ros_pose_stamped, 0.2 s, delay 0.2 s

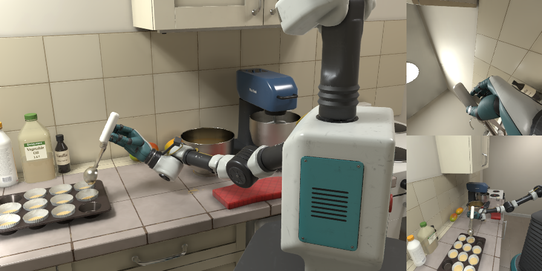R 704 -311 228, 43 79 44, 71 -60 38, 26, tips 16 33 126, 22 75 129, 2 74 130, -14 74 124, -28 75 110. Camera -54 682 615, 39 -87 -31, -92 -40 -2
pose: {position: {x: 0.7042, y: -0.3114, z: 0.2282}, orientation: {x: -0.386, y: -0.362, z: -0.806, w: 0.265}}
gripper: {position: 0.0260}
thumb: {thumb_x: 0.0164, thumb_y: 0.0332, thumb_z: 0.1262}
index: {index_x: 0.0218, index_y: 0.0747, index_z: 0.1287}
middle: {middle_x: 0.0023, middle_y: 0.0736, middle_z: 0.1304}
ring: {ring_x: -0.0138, ring_y: 0.0736, ring_z: 0.1242}
little: {little_x: -0.0277, little_y: 0.0747, little_z: 0.1096}

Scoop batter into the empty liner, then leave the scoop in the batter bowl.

pose: {position: {x: 0.7040, y: -0.3113, z: 0.2285}, orientation: {x: -0.385, y: -0.362, z: -0.806, w: 0.265}}
gripper: {position: 0.0108}
thumb: {thumb_x: 0.0158, thumb_y: 0.0490, thumb_z: 0.1218}
index: {index_x: 0.0217, index_y: 0.0685, index_z: 0.1276}
middle: {middle_x: 0.0029, middle_y: 0.0666, middle_z: 0.1291}
ring: {ring_x: -0.0132, ring_y: 0.0703, ring_z: 0.1236}
little: {little_x: -0.0276, little_y: 0.0746, little_z: 0.1096}
